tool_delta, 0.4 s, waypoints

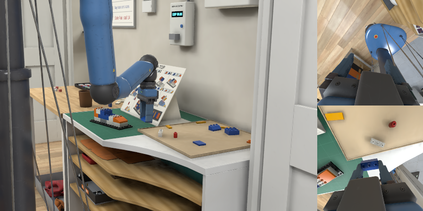R -48 368 1602, -3 100 -2, 43 0 -90, 47. L -573 352 1534, -2 100 -8, 90 -1 -43, 94. Base. Camera 451, 0 19 98, 100 -1 0

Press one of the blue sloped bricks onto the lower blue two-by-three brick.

R478411496506502422490 L500500500 B500500500
